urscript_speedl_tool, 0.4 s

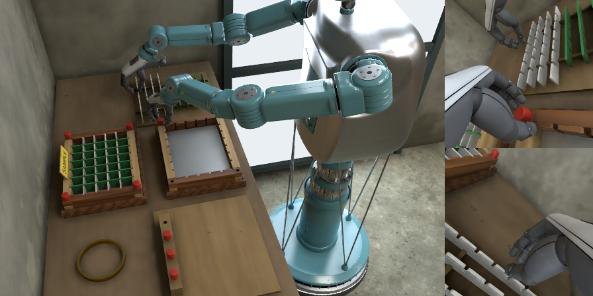R -327 994 1368, 0 100 0, -97 0 -23, 12, tips 15 33 124, 21 60 125, 4 60 125. L -213 991 1190, -4 100 -1, 80 3 -60, 34, tips 15 -22 125, 22 -71 126, 4 -71 125. Base. Camera 1065, 0 69 73, 100 0 0

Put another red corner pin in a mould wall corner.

speedl(in_tool([0.000, 0.000, 0.000, 0.00, 0.00, 0.00]), a=5) # right
rq_move(223) # right
set_thumb([0.000, 0.000, 0.000]) # right
set_index([0.000, 0.000, 0.000]) # right
set_middle([0.000, 0.000, 0.000]) # right
speedl(in_tool([-0.005, 0.002, -0.040, 0.00, 0.00, 0.00]), a=5) # left
rq_move(165) # left
set_thumb([0.000, 0.000, 0.000]) # left
set_index([-0.002, 0.001, 0.000]) # left
set_middle([0.000, 0.000, 0.000]) # left
set_base([0.000, 0.000, 0.000])
